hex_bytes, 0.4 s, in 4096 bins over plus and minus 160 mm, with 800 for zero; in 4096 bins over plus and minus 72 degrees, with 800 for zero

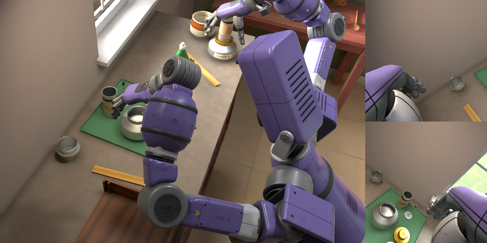R 190 697 993, -1 100 0, -96 0 29, 96, tips 15 -12 123, 21 106 124, 4 106 125, -13 107 122. L -56 741 676, 0 100 0, 96 0 -29, 96, tips 15 12 123, 21 -106 124, 4 -106 125, -13 -107 122. Base. Camera 1166, 6 75 66, 100 -8 0

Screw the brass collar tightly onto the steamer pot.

800800800800800800000800800800800800800800800800800800800800800800800800800000800800800800800800800800800800800800AE68FD908
